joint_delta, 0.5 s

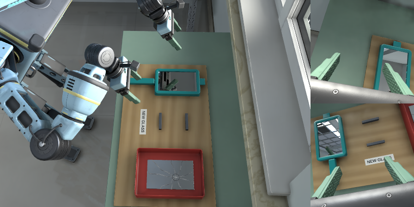R joints 108 35 -57 120 -117 101 56, 532 -125 932, 48 15 -86, 28 -96 -1, 90. L joints 115 32 -69 105 -125 103 78, 603 167 915, 51 13 -85, 27 -96 1, 90. Torso joints 302. Base. Camera 795 -743 1900, -16 51 -85, 95 30 0

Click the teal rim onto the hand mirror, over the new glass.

done
